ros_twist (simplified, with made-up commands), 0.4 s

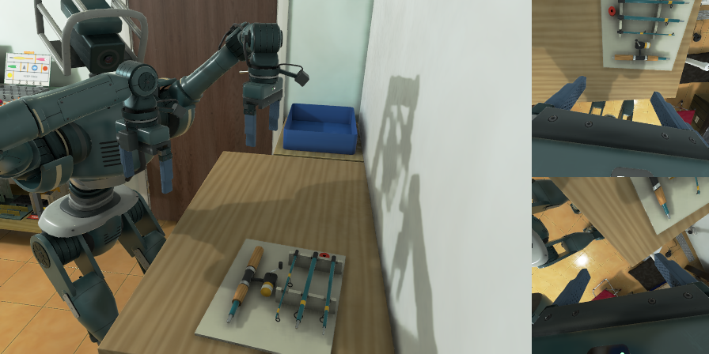R 326 -141 309, 0 -1 -100, 100 -9 1, 110. L 467 91 372, 0 0 -100, 10 -99 0, 110. Base. Camera 932 -688 699, -45 78 -44, 86 51 3

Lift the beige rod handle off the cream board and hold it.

right_twist: {linear: {x: 0.000, y: 0.000, z: 0.000}, angular: {x: 0.00, y: 0.00, z: 0.00}}
right_gripper: {position: 0.110}
left_twist: {linear: {x: 0.039, y: 0.053, z: -0.027}, angular: {x: -0.01, y: -0.02, z: 1.08}}
left_gripper: {position: 0.110}
cmd_vel: {linear: {x: 0.000, y: 0.000}, angular: {z: 0.000}}
